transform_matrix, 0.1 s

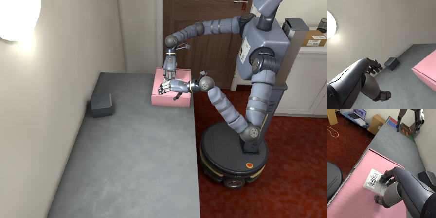R 510 -12 899, -13 -7 -99, 13 99 -9, 43, tips 15 20 124, 21 74 125, 4 81 126, -13 75 121, -28 77 109. L 537 276 1007, 49 -10 -87, -85 17 -50, 69, tips 15 -4 124, 21 -89 125, 4 -89 125, -13 -89 122, -27 -92 108. Base. Camera 519 1270 1879, 3 -71 -70, -100 -5 1
right matrix: -0.983 0.131 -0.128 0.510 0.141 0.988 -0.071 -0.012 0.118 -0.087 -0.989 0.899; gripper: 0.043; thumb: 0.015 0.020 0.124; index: 0.021 0.074 0.125; middle: 0.004 0.081 0.126; ring: -0.013 0.075 0.121; little: -0.028 0.077 0.109
left matrix: -0.193 -0.851 0.489 0.537 -0.981 0.166 -0.099 0.276 0.003 -0.499 -0.867 1.007; gripper: 0.069; thumb: 0.015 -0.004 0.124; index: 0.021 -0.089 0.125; middle: 0.004 -0.089 0.125; ring: -0.013 -0.089 0.122; little: -0.027 -0.092 0.108
base: 0.000 0.000 0.000

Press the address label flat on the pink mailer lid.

right matrix: -0.982 0.124 -0.145 0.499 0.137 0.987 -0.087 -0.012 0.133 -0.106 -0.986 0.892; gripper: 0.044; thumb: 0.015 0.021 0.124; middle: 0.005 0.082 0.128; little: -0.028 0.076 0.109
left matrix: -0.192 -0.852 0.487 0.538 -0.981 0.165 -0.099 0.276 0.004 -0.497 -0.868 1.006; thumb: 0.015 -0.005 0.124; little: -0.028 -0.091 0.108
